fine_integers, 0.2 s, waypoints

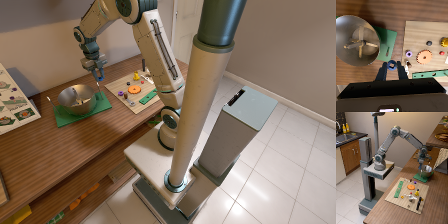R 557 72 182, 0 -1 -100, 11 -99 1, 27. Base. Camera -166 336 678, 43 -52 -74, -72 -69 6
55721,7173,18194,31316,1710,21,2666,0,0,0

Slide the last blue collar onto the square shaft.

57876,12466,18583,31224,2938,23,0,15,0,3
